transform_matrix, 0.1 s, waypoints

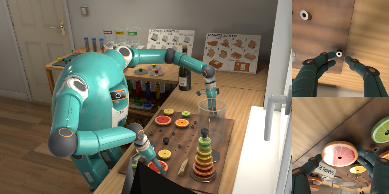R 383 -206 41, 23 31 -92, -81 59 0, 86, tips 0 -53 145, 12 49 146, -12 50 146. L 549 326 56, 17 -4 -99, -5 100 -5, 22, tips 0 20 145, 12 -19 147, -12 -19 147. Base. Camera 743 -1146 880, -34 83 -44, 93 35 -6
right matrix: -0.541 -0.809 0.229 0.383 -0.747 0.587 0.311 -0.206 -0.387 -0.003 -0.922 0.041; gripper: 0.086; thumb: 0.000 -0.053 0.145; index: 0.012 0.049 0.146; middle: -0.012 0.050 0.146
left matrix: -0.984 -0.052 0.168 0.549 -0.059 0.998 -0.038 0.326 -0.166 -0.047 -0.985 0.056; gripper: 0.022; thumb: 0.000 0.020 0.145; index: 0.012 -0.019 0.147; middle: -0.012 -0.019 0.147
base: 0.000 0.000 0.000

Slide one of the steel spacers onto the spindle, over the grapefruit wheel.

right matrix: -0.539 -0.810 0.231 0.393 -0.749 0.587 0.308 -0.198 -0.385 -0.007 -0.923 0.062; gripper: 0.071; thumb: 0.000 -0.050 0.145; index: 0.012 0.047 0.147; middle: -0.012 0.047 0.147
left matrix: -0.984 -0.047 0.169 0.549 -0.054 0.998 -0.040 0.326 -0.167 -0.049 -0.985 0.056; gripper: 0.023; thumb: 0.000 0.020 0.146
base: 0.000 0.000 -0.001
